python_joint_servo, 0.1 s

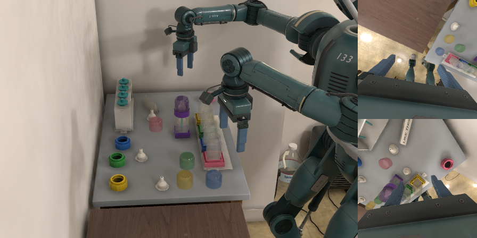R joints 85 78 -79 92 -90 96 -122, 426 -478 202, 0 1 -100, -70 -71 0, 70. L joints 103 34 -87 90 -79 100 -122, 486 144 291, 0 0 -100, 0 -100 0, 110. Torso joints 409. Base. Camera 910 1116 962, -24 -83 -51, -96 28 0
right.servo_j([1.476, 1.369, -1.378, 1.602, -1.577, 1.672, -2.131])
right.gripper.move(0.070)
left.servo_j([1.792, 0.586, -1.518, 1.576, -1.384, 1.742, -2.130])
left.gripper.move(0.110)
torso.move(0.409)
base.move(0.000, 0.000, 0.000)

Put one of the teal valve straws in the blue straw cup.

right.servo_j([1.462, 1.344, -1.382, 1.526, -1.597, 1.657, -2.140])
